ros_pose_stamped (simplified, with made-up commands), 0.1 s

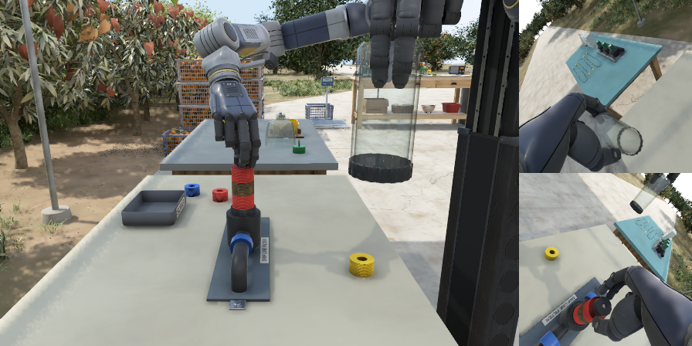R 514 6 193, 0 0 -100, 0 100 0, 37, tips 15 20 124, 24 73 126, 6 72 125, -10 40 63, -21 40 57. L 481 379 357, 0 0 -100, -55 -84 0, 50, tips 16 -14 124, 24 -78 125, 7 -78 125, -10 -43 56, -22 -41 51. Base. Camera 718 706 369, -31 -91 -27, -95 32 -1
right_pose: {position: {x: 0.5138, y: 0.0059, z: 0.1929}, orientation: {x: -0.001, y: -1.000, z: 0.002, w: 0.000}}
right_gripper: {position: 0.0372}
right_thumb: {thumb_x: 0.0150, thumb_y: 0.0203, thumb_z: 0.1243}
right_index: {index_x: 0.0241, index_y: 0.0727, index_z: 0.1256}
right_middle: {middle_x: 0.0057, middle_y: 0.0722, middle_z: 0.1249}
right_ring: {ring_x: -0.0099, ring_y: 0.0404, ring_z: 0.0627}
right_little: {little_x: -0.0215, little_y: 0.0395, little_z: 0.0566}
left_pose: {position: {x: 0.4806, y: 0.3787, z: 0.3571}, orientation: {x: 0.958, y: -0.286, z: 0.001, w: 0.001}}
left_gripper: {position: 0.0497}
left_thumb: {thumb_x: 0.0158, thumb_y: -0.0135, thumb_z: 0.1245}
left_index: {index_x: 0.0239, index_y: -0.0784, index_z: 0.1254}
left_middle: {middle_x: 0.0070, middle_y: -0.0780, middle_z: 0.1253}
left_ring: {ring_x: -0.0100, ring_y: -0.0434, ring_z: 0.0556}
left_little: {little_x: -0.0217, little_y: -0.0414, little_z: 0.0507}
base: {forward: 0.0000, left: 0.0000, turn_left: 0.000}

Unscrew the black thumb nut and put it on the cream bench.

right_pose: {position: {x: 0.5134, y: 0.0061, z: 0.1934}, orientation: {x: -0.174, y: -0.985, z: 0.002, w: 0.001}}
right_gripper: {position: 0.0371}
right_thumb: {thumb_x: 0.0148, thumb_y: 0.0209, thumb_z: 0.1242}
right_index: {index_x: 0.0240, index_y: 0.0728, index_z: 0.1256}
right_middle: {middle_x: 0.0067, middle_y: 0.0732, middle_z: 0.1249}
right_ring: {ring_x: -0.0099, ring_y: 0.0404, ring_z: 0.0640}
right_little: {little_x: -0.0215, little_y: 0.0392, little_z: 0.0583}
left_pose: {position: {x: 0.4805, y: 0.3789, z: 0.3571}, orientation: {x: 0.958, y: -0.286, z: 0.001, w: 0.001}}
left_gripper: {position: 0.0346}
left_thumb: {thumb_x: 0.0200, thumb_y: -0.0636, thumb_z: 0.1054}
left_index: {index_x: 0.0207, index_y: -0.0497, index_z: 0.1175}
left_middle: {middle_x: 0.0061, middle_y: -0.0520, middle_z: 0.1163}
left_ring: {ring_x: -0.0103, ring_y: -0.0428, ring_z: 0.0556}
left_little: {little_x: -0.0213, little_y: -0.0414, little_z: 0.0507}
base: {forward: -0.0001, left: 0.0001, turn_left: 0.000}
